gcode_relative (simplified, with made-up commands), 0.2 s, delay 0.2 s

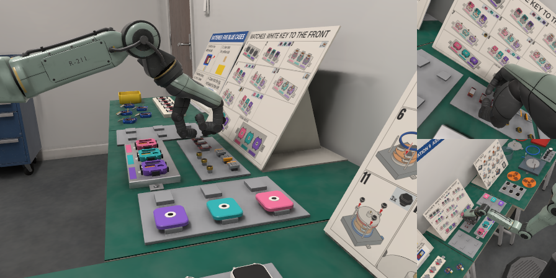R 594 296 826, -3 9 -100, 93 37 0, 3, tips 23 39 127, 25 70 129, 8 52 89, -14 49 79. Camera 709 -461 1050, -12 95 -28, 99 12 -3

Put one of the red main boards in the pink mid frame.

G91 G1 X0.9 Y1.0 Z-4.1 A0.0 B-0.2 C0.5 S6.4
